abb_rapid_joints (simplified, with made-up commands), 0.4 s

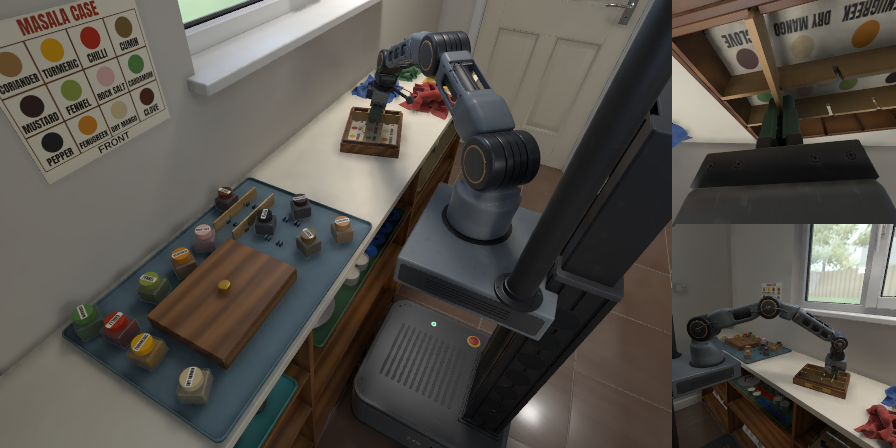R joints 47 64 56 11 57 109, 508 -431 52, 17 6 -98, -32 95 0, 3. Torso joints 541. Base. Camera 46 734 703, 33 -64 -69, -88 -48 2
MoveAbsJ [46.7,63.9,55.6,11.1,56.9,109.0], v10, fine, tool0;
g_MoveTo 3.2;
Set_torso [541.0];
Set_base [0.0,0.0,0.0];

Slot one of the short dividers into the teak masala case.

MoveAbsJ [46.7,64.2,55.6,11.1,56.6,109.0], v10, fine, tool0;
g_MoveTo 0.4;
